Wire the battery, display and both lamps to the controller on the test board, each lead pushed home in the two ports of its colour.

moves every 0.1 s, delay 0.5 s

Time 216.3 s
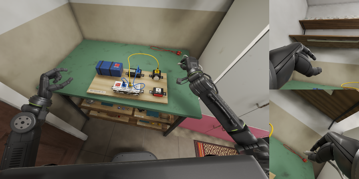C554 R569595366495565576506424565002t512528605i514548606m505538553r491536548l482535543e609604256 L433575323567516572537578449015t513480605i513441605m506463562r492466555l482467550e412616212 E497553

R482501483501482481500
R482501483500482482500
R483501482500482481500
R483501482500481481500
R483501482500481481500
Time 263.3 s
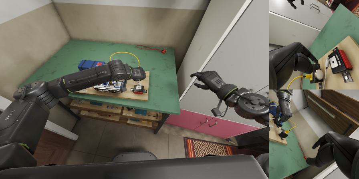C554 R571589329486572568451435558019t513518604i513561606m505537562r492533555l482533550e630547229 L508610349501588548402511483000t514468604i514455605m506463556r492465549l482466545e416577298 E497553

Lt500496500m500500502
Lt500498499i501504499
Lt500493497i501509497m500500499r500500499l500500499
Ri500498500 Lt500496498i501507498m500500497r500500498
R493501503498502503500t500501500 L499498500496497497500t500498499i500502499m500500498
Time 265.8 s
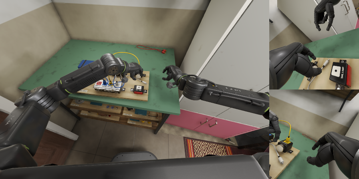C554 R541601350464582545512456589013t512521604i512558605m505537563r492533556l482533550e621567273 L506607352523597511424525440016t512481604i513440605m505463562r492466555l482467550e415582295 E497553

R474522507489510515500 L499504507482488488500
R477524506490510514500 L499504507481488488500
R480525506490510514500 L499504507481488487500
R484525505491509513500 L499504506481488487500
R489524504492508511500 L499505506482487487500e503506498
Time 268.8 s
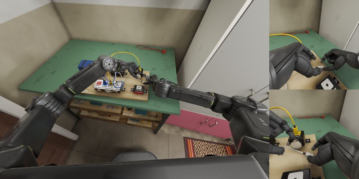C554 R520624357443573537555500584010t513523604i513555605m505537562r492533555l482533550e600587289 L507609358563573474462500408016t512481604i513440605m505463562r492466555l482467550e419589293 E497553

hold
Rt499498500
hold
Rt499502500i500497500
R500500498t499504500i500495500
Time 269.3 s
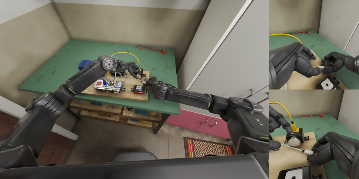C554 R520627357444573539557500582009t513524604i513555605m505537562r491534555l482533550e599589289 L507609358563573474462500408016t512481604i513440605m505463562r492466555l482467550e419589293 E497553

R500501498
Rt499505500i500494500
Rt499505500i500494500
Ri501494500
Rt500503499i501495498
Rt500508497i502491496m500500498r500500498l501500499
Rt500511496i502488495m500500497l501500498
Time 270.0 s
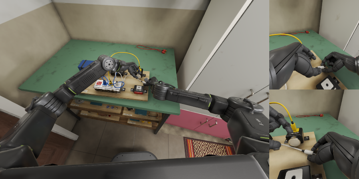C554 R520627357444573539557500582005t513526605i513551606m505537562r492534555l482533550e599589289 L507609358563573474462500408016t512481604i513440605m505463562r492466555l482467550e419589293 E497553

Ri502489496r500500497
Rm500500497l501500498
Rr500500498l501500498
hold
Rm500500497r500500498l500500498
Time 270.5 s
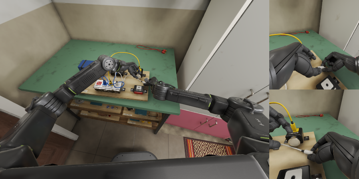C554 R520627357444573539557500582003t514528605i514549605m505537561r492534554l482533549e599589289 L507609358563573474462500408016t512481604i513440605m505463562r492466555l482467550e419589293 E497553

hold
hold
R501497499m500500498r500500498l500501498 L503500499
R504495498500498500500 L507500499
R511492497500496500500 L516503498
R517491495500493500500t501508498i500493498m500501498r500501499l500501499 L525505496
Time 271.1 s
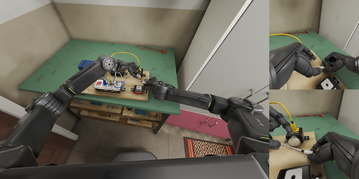C554 R520628357444573539557500582002t514528604i514549605m505537557r492534551l483533546e599589289 L507609358563573474462500408016t512481604i513440605m505463562r492466555l482467550e419589293 E497553

R524492493500490500500t502505499i500495499m500501500l500501500 L535509495
R527494492500489500500m500500501r500501500l500500501 L540513494500501500500
R526497493500489499500m500499503r500501501l500500502 L539517495
R523498494500490499500r500500502 L534520495
R517499495500492500500 L526519496
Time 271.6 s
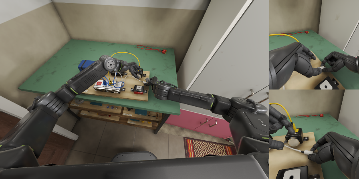C554 R522626356443573537555500583002t513528604i514549605m506537554r492534549l482534544e601588288 L510609357563573474462500408016t512481604i513440605m505463562r492466555l482467550e420589294 E497553

R512499496500494500500 L517516497501500500500
L510511498
R503499498
hold
hold
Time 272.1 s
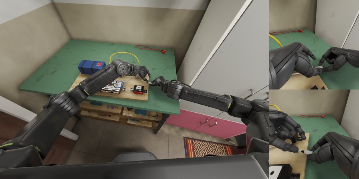C554 R530625354439573530544500590003t514528605i514549606m506537556r492535549l482534545e610582282 L522615356562573473461499408016t512481604i513440605m505463562r492466555l482467550e430592296 E497553

hold
hold
hold
hold
R498500499 L498499499
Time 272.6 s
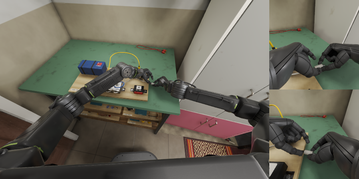C554 R533625353438573527540500592003t514528605i514549606m506537556r492535550l482534545e613579279 L527619356562573473461500408016t512481604i513440605m505463562r492466555l482467550e434593296 E497553

hold
hold
R499499499
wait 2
L500505499499501499500t500498500i500501500
L500511499499502498500t501494499i501506499m500500499r500500499l500500499
L500516499499503497500t500498500i500502500m500500501r500500501l501500500
L500517499t500498500i500502500m500500501r499500500
L500514499t500494499i500505499m500500499r500500499l500500499
L500511498t500499500i500501500m500500499r499500500l499500500
Lt500502500i499499500m500500501r500500501
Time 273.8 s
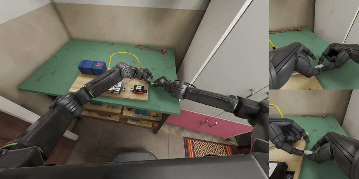C554 R533625353438573527540500592003t514528605i514549606m506537556r492535550l482534545e613580279 L527619356562573473460500408016t512480604i513440605m505463562r492466555l482467550e434594296 E497553

Lt500504501m500500501r500500501l500500501
L499500499
hold
hold
Lt500496500i500502500
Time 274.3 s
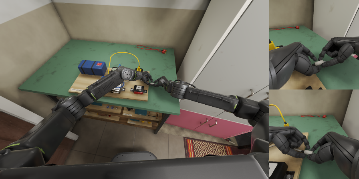C554 R533625353438573527540500592003t514528605i514549606m506537556r492535550l482534545e613580279 L527625356564571471458500409007t513474604i513446605m505463561r492466555l482467549e436596294 E497553

L500498499t500494500i500504500
Lt500494500
Lt500495500i500504500
Lt500495500i501504500
L500499499t500499500i501504500
Li500505500
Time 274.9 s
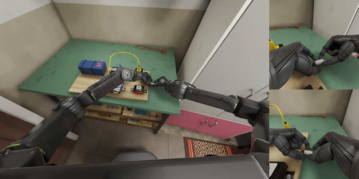C554 R533625353438573527540500592003t514528605i514549606m506537556r492535550l482534545e613580279 L527626356564571471458500409010t513477605i513444605m505463562r492466556l482467550e436596294 E497553

Lt500494498i500504499
Lt501488496i501508497m500500498r500500498l501499498
Lt502483494i502511495m500500497
Lt502485495r500500497
Li502512495m500500497l500500498
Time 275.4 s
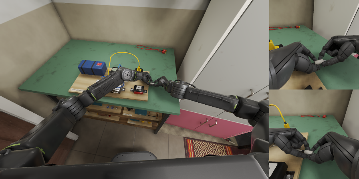C554 R533625353438573527540500592003t514528605i514549606m506537556r492535550l482534545e613580279 L527626356564571471458500409003t512472605i513449606m505463562r492466556l482467550e436596294 E497553

Lt501490497i501508497r500500498
Lt501494498i501504499m500500497r500500498l500500498
Rt500504499i500496499 Lr500500498l500500498
Rt500501500i500499500 Li501505499m500500497r500500498
Rt500499500i500501500 Lr500499498l500499499
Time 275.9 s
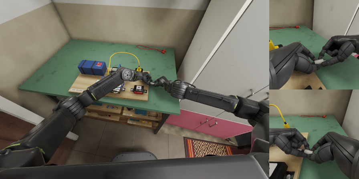C554 R533625353438573527540500592003t514528605i514549606m506537556r492535550l482534545e613580279 L528626356563571471458500409001t512470604i513450605m505463560r492466553l482466548e436596294 E497553

Rt500499500i500501500
Rt500498500i500502500
Rt500497500i500502500
Rt500495500i500506499m500500501r500500501l500500501
Rt499497500i499505499m500500502r500499502
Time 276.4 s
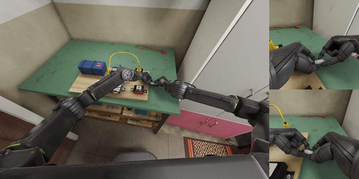C554 R533625353438573527540500592003t514528605i513550606m506537556r492535550l482534545e613580279 L528626356564571471458500409001t512470604i513449605m505463556r492466551l482466546e436596294 E497553

Ri499503499m500501503r500499504l500500501
Rm500501503l500500501
Rm500500502l500500501
Rm500500502r500500502l500500501
Rl501499503
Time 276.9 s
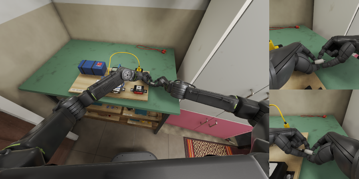C554 R533625353438573527540500592010t514523605i513554606m506537557r492535551l482534546e613580279 L528626356564571471458500409001t513470604i513449605m505463555r492465549l482466545e436596294 E497553

R501498498
R503497497m500500501
R508494495 L499497498
R513492492500499500500 L499494499
R521492485500494500500m500499501 L497488499
R526492479500487500500 L496482500501501500500
R530493475500482500500 L495479499505503503500
